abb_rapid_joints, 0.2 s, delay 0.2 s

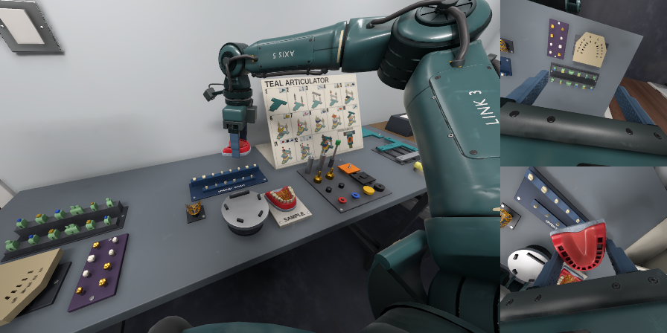R joints 130 27 -125 81 -54 83 -14, 513 -173 118, 1 0 -100, 81 -58 1, 69. L joints -15 139 41 95 139 -99 34, 380 268 257, 0 0 -100, 0 100 0, 110. Torso joints 260. Base. Head -23 35. Camera 111 -35 345, 75 -32 -57, -39 -92 0
T_ROB_R: MoveAbsJ [130.0,27.3,-125.2,81.4,-53.6,83.0,-13.7], vmax, fine, tool0;
T_ROB_R: g_MoveTo 69.3;
T_ROB_L: MoveAbsJ [-15.3,139.1,40.9,95.1,139.0,-98.6,34.0], vmax, fine, tool0;
T_ROB_L: g_MoveTo 110.0;
Set_torso [259.8];
Set_base [0.0,0.0,0.0];
Set_head [-22.9,35.0];

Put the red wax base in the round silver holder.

T_ROB_R: MoveAbsJ [141.7,31.8,-126.5,106.8,-49.9,76.7,38.7], vmax, fine, tool0;
T_ROB_R: g_MoveTo 64.7;
T_ROB_L: MoveAbsJ [-15.2,139.1,40.9,95.2,138.9,-98.5,34.0], vmax, fine, tool0;
